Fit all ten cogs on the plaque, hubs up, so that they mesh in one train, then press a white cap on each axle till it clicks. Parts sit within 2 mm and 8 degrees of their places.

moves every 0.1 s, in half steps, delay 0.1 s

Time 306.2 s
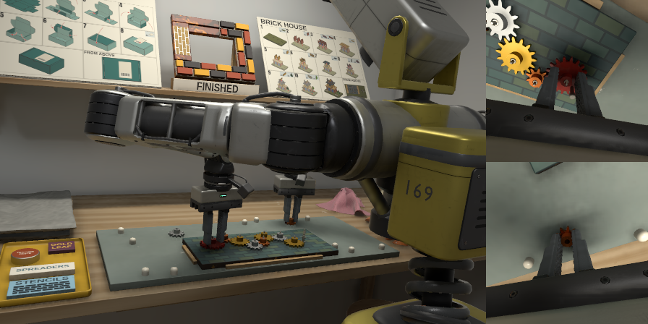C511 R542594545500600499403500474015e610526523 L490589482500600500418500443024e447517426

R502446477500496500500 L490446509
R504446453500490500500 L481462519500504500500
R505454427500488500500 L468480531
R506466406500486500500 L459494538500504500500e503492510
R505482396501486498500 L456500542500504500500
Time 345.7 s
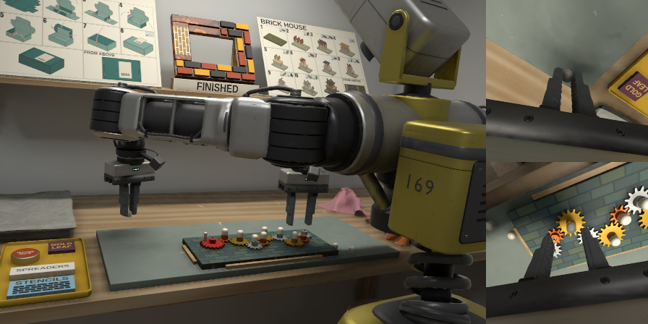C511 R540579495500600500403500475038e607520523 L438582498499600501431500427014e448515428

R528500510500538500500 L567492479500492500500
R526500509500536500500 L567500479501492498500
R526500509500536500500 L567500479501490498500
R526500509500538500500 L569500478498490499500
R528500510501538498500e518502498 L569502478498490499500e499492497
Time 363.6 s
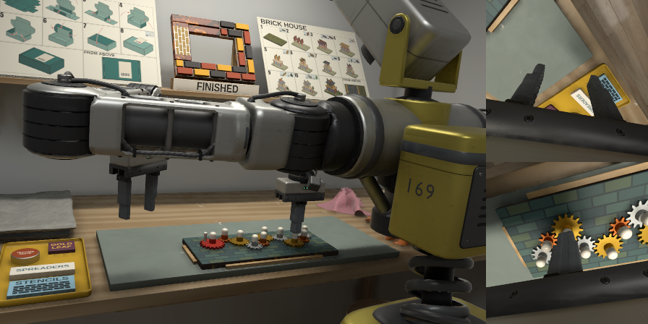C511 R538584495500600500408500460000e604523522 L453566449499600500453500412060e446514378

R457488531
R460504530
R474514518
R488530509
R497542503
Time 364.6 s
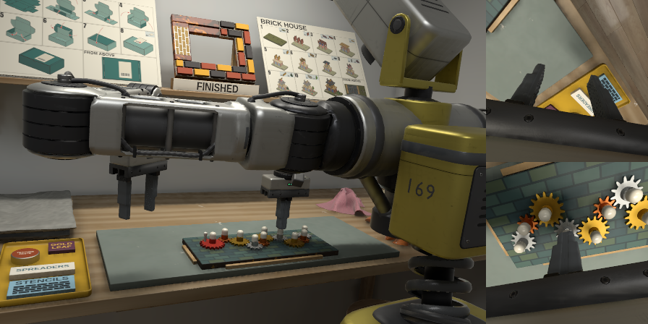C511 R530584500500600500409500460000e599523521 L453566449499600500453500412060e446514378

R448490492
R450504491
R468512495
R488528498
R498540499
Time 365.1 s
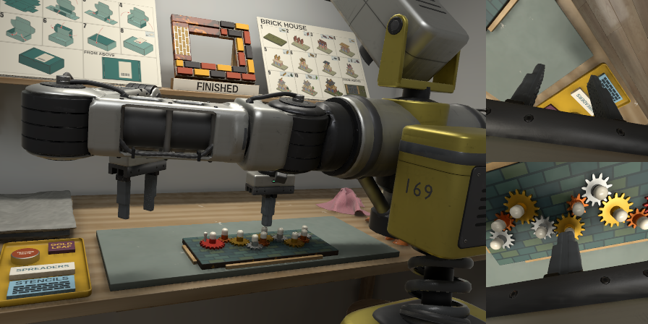C511 R520583499501600500408500460000e589523518 L452566449499600500453500412060e446514378

R502538501
hold
hold
hold
R502508501
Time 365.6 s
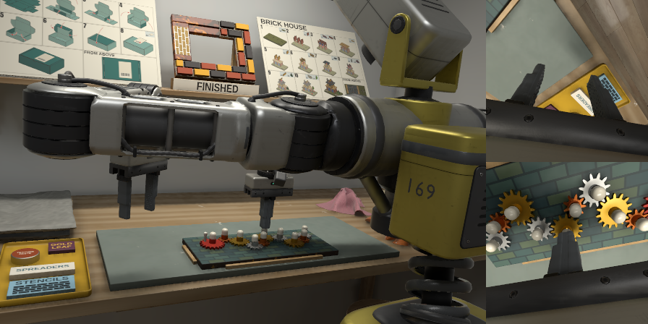C511 R520584499499600500408500460000e589524518 L453566449499600500453500412060e446514378

R501484496
R497482473
R496490452
R495504456
R497512473
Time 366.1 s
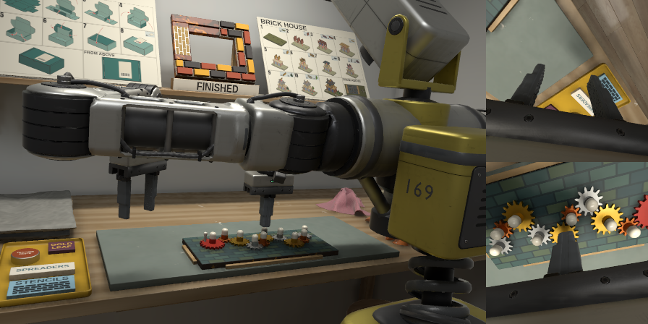C511 R519582494500600500408500460000e587523517 L453566449499600500453500412060e446514378

R498530487
R499544496
R503540499
R503536499
R503510499
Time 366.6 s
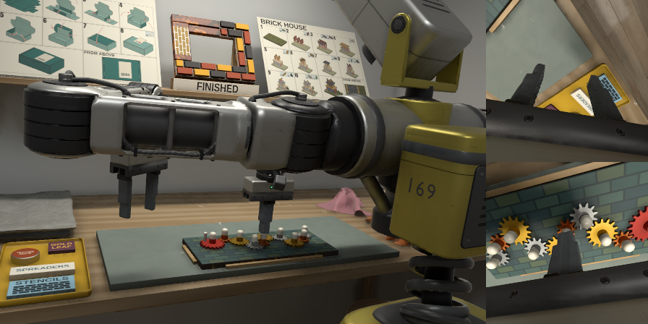C511 R519584490499600501408499460000e586524516 L453565449499600500453500412060e446514378

R499486497
R485482482
R473488469
R475502470
R483514481
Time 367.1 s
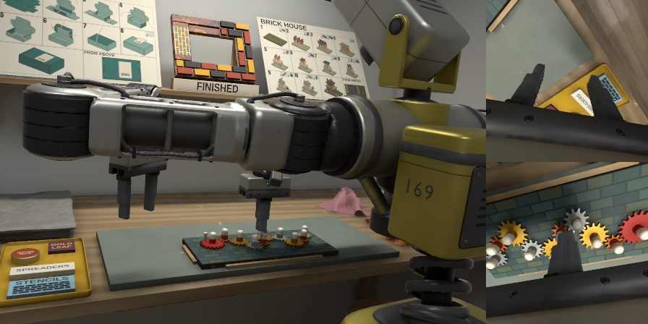C511 R516582486500600500408500460000e582523515 L453566449499600500453500412060e446514378

R492532493
R499544497
R500540500
R500536500
R500510500
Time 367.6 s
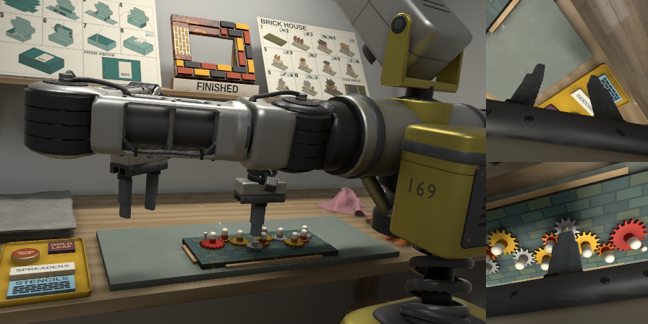C511 R514584484499600501408500460000e579524513 L453565449499600500453500412060e446514378

R497486503
R475482517
R456488529
R457502525
R473512516
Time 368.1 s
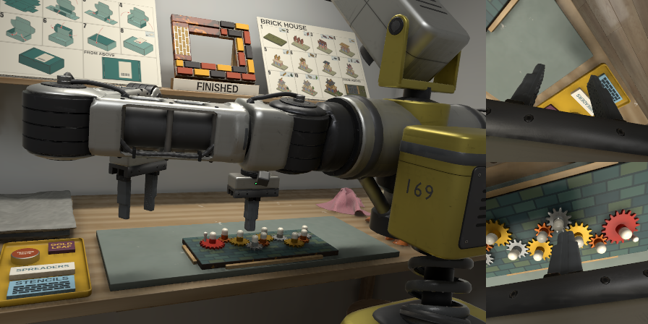C511 R508582487501600500408500460000e576523511 L453566449499600500453500412060e446514378

R489532507
R497544503
R499540502
R501536503
R501510503
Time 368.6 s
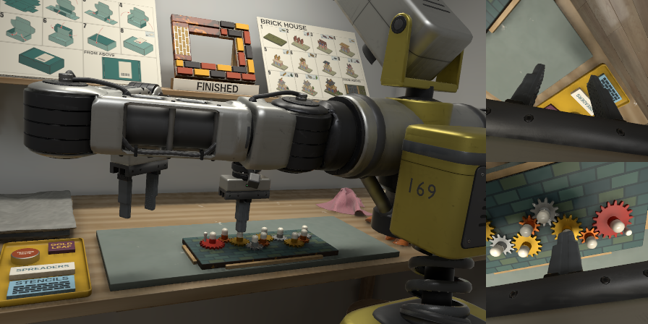C511 R505584489499600500408500460000e574524509 L453565449499600500453500412060e446514378

R497486503
R473482505
R454490505
R457504502
R472512501
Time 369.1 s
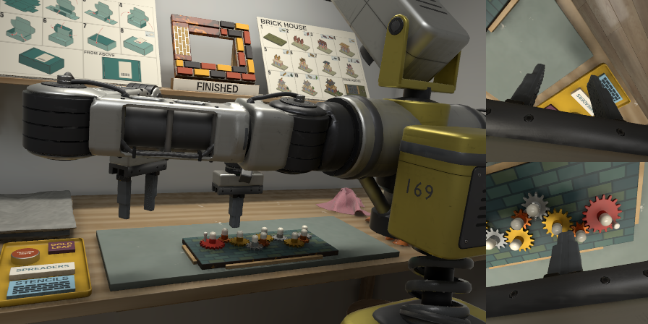C511 R499582490500600500408500460000e569522506 L453566449499600500453500412060e446514378

R489530502
R497544501
R499542502
R499536502
R499510502
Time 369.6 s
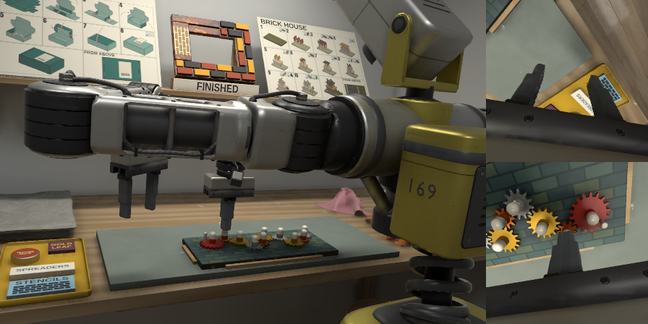C511 R496584490499600500408500460000e566524503 L453565449499600500453500412060e446514378

R497486497
R480482480
R465490460
R469502461
R481512476
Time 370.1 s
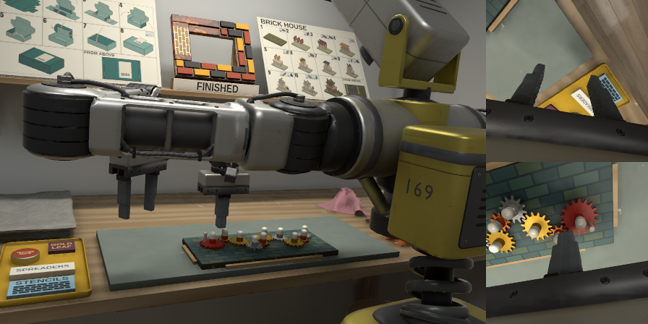C511 R492582486500600500408500460000e562522499 L453566449499600500453500412060e446514378

R491528490
R497540497
R500538500
hold
hold
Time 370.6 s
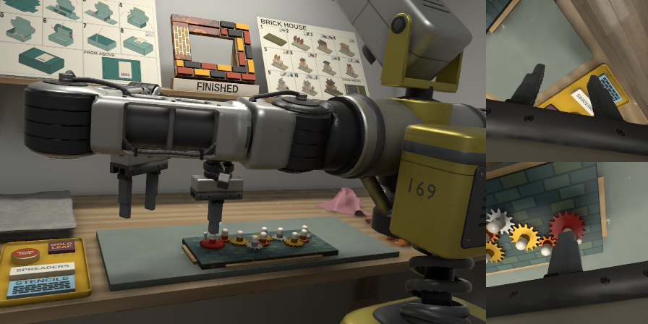C511 R489584483499600500408500460000e559524496 L453565449499600500453500412060e446514378

hold
R500510500
R504484501498498499540
R521458505500494500540
R543440509500488500540
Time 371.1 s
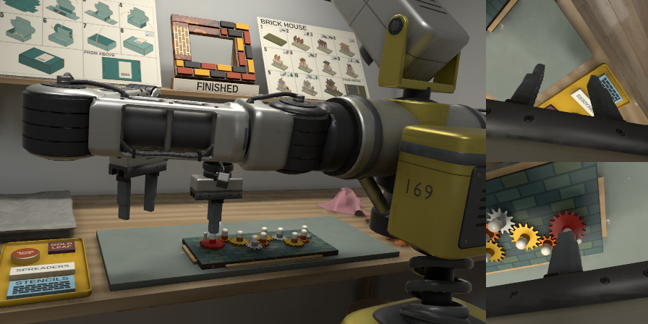C511 R489583483500600500409500459008e560523496 L452566449500600500453500412060e446514378

R564440516500482500521
R576442520500480500500
R566438517498482499500
R547440510498484499500
R524462504501490498500
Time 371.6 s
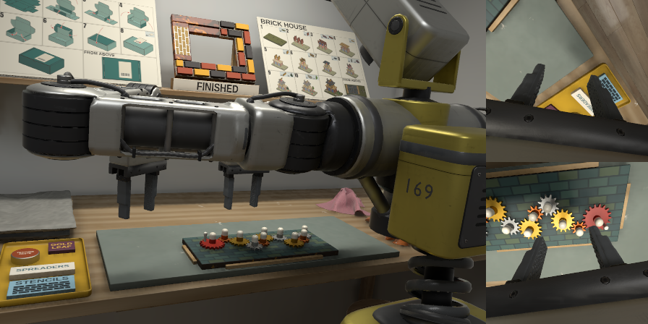C511 R505567487499600500416499446060e574514510 L453566450499600500453500412060e446514378

hold
hold
hold
hold
hold
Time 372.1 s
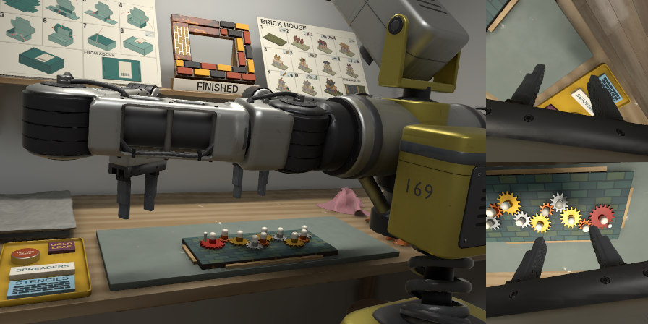C511 R508562487500600500418500442060e576512511 L452566449499600500453500412060e446514378

hold
hold
hold
hold
hold
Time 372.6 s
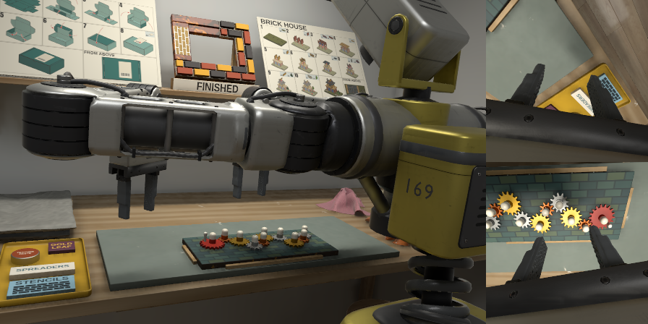C511 R508562487500600500418500442060e576512511 L452566449499600500453500412060e446514378

hold
hold
hold
hold
hold
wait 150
done
